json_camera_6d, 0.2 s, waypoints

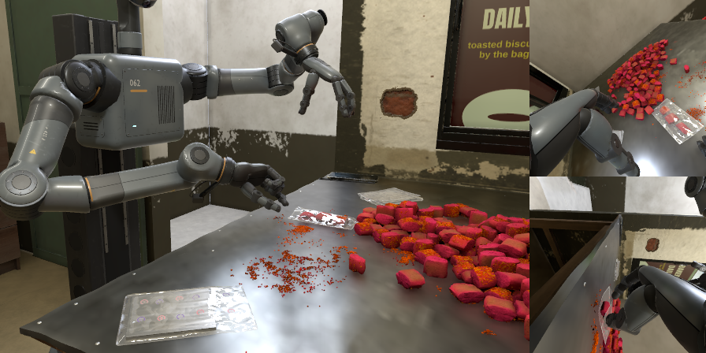R 36 62 991, 76 62 -21, 51 -36 78, 15, tips 17 24 124, 25 68 125, 6 44 75, -13 40 67. L 149 -165 1046, -1 98 21, -87 -12 47, 96, tips 17 13 122, 29 -106 123, 6 -107 125, -18 -107 121. Camera 312, 1 -98 -21
{"right": {"position": [0.036, 0.062, 0.991], "rotation": [-0.413, 0.697, 0.587, 0.509, -0.358, 0.783], "gripper": 0.015, "thumb": [0.017, 0.024, 0.124], "index": [0.025, 0.068, 0.125], "middle": [0.006, 0.044, 0.075], "ring": [-0.013, 0.040, 0.067]}, "left": {"position": [0.149, -0.165, 1.046], "rotation": [-0.487, 0.179, -0.855, -0.873, -0.116, 0.473], "gripper": 0.096, "thumb": [0.017, 0.013, 0.122], "index": [0.029, -0.106, 0.123], "middle": [0.006, -0.107, 0.125], "ring": [-0.018, -0.107, 0.121]}}

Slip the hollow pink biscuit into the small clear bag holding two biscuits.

{"right": {"position": [0.021, 0.049, 0.950], "rotation": [-0.451, 0.663, 0.598, 0.518, -0.351, 0.780], "gripper": 0.015, "thumb": [0.017, 0.024, 0.124], "index": [0.025, 0.068, 0.126], "middle": [0.006, 0.044, 0.075], "ring": [-0.013, 0.041, 0.066]}, "left": {"position": [0.149, -0.165, 1.045], "rotation": [-0.487, 0.180, -0.855, -0.873, -0.115, 0.473], "gripper": 0.096, "thumb": [0.017, 0.013, 0.122], "index": [0.029, -0.106, 0.123], "middle": [0.006, -0.107, 0.125], "ring": [-0.018, -0.107, 0.121]}}
